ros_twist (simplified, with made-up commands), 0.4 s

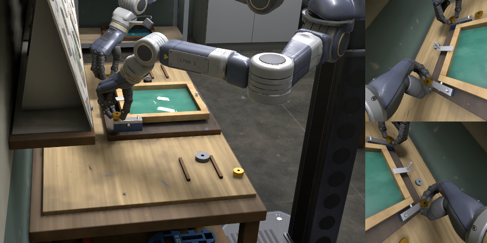R 592 -140 82, 0 1 -100, 83 55 1, 18, tips 15 28 124, 24 61 125, 7 61 125, -10 43 56, -22 42 51. L 593 123 82, 0 1 -100, -75 67 1, 18, tips 16 -29 124, 24 -62 126, 6 -61 125, -10 -42 56, -22 -42 51. Base. Camera 734 1411 727, -22 -86 -46, -97 22 5

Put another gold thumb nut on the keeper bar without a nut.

right_twist: {linear: {x: 0.000, y: 0.000, z: -0.004}, angular: {x: -0.02, y: -0.01, z: -1.40}}
right_gripper: {position: 0.003}
right_thumb: {thumb_x: 0.005, thumb_y: 0.003, thumb_z: -0.002}
right_index: {index_x: -0.002, index_y: -0.001, index_z: -0.002}
right_middle: {middle_x: 0.000, middle_y: 0.000, middle_z: 0.000}
right_ring: {ring_x: 0.000, ring_y: 0.000, ring_z: 0.000}
right_little: {little_x: 0.000, little_y: 0.000, little_z: 0.000}
left_twist: {linear: {x: -0.001, y: -0.002, z: -0.001}, angular: {x: 0.01, y: 0.00, z: -1.38}}
left_gripper: {position: 0.003}
left_thumb: {thumb_x: 0.000, thumb_y: 0.000, thumb_z: 0.000}
left_index: {index_x: 0.000, index_y: 0.000, index_z: 0.000}
left_middle: {middle_x: 0.000, middle_y: 0.000, middle_z: 0.000}
left_ring: {ring_x: 0.000, ring_y: 0.000, ring_z: 0.000}
left_little: {little_x: 0.000, little_y: 0.000, little_z: 0.000}
cmd_vel: {linear: {x: 0.000, y: 0.000}, angular: {z: 0.000}}
